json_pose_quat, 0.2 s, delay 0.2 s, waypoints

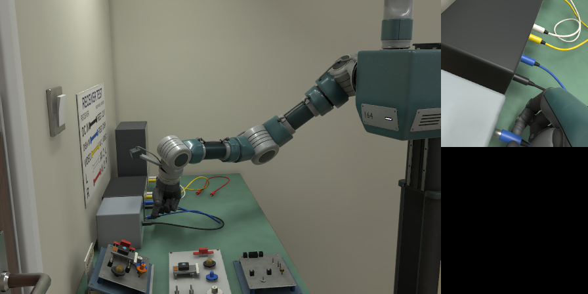R 649 -243 35, 34 18 -92, -30 -91 -29, 1, tips 18 34 106, 19 55 108, 7 46 62, -10 43 56, -22 42 50. Base. Camera 874 922 495, -34 -92 -21, -94 35 -1
{"arm": {"position": [0.649, -0.243, 0.035], "rotation": [0.123, -0.965, 0.175, -0.155], "gripper": 0.001, "thumb": [0.018, 0.034, 0.106], "index": [0.019, 0.055, 0.108], "middle": [0.007, 0.046, 0.062], "ring": [-0.010, 0.043, 0.056], "little": [-0.022, 0.042, 0.050]}, "base": [0.000, 0.000, 0.000]}

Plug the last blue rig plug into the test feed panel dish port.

{"arm": {"position": [0.654, -0.245, 0.035], "rotation": [0.123, -0.964, 0.170, -0.162], "thumb": [0.020, 0.047, 0.099], "index": [0.022, 0.042, 0.100]}}
